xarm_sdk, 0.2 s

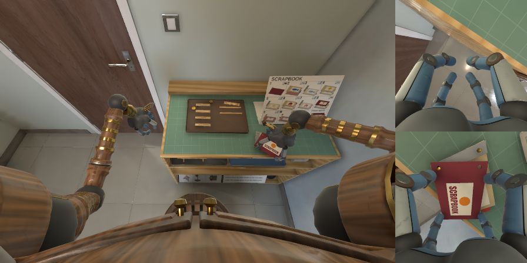R 463 -448 37, 5 -4 -100, 9 -100 4, 140, tips 0 -83 179, 76 1 179, 3 77 179, -80 -2 179. L 612 280 34, 14 -25 -96, -29 -94 20, 40, tips 0 30 179, 30 0 179, 0 -29 179, -30 0 179. Base. Camera 101 -3 849, 50 -1 -87, -3 -100 0
right.set_servo_cartesian([463.2, -448.4, 37.1, 177.7, -2.5, 5.3])
right.set_gripper_position(609)
right.move_thumb(0.0, -82.6, 178.8)
right.move_index(76.1, 1.1, 178.7)
right.move_middle(2.9, 77.1, 178.5)
right.move_ring(-80.2, -2.2, 178.5)
left.set_servo_cartesian([612.2, 279.9, 34.4, 168.2, -11.6, -14.9])
left.set_gripper_position(173)
left.move_thumb(0.0, 29.9, 179.0)
left.move_index(29.5, 0.0, 178.9)
left.move_middle(0.0, -29.5, 178.9)
left.move_ring(-29.5, 0.0, 178.7)
base.move(0.0, 0.0, 0.0)

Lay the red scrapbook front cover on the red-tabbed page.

right.set_servo_cartesian([462.7, -447.6, 39.1, 176.1, -4.3, 5.4])
right.set_gripper_position(544)
right.move_thumb(0.0, -81.1, 178.9)
right.move_index(71.5, 0.2, 178.6)
right.move_middle(0.5, 70.8, 178.5)
right.move_ring(-72.4, 0.0, 178.6)
left.set_servo_cartesian([612.2, 279.8, 34.3, 168.2, -11.6, -14.9])
left.set_gripper_position(176)
left.move_index(29.9, 0.0, 179.1)
left.move_middle(0.0, -29.9, 179.1)
left.move_ring(-30.1, 0.0, 179.0)
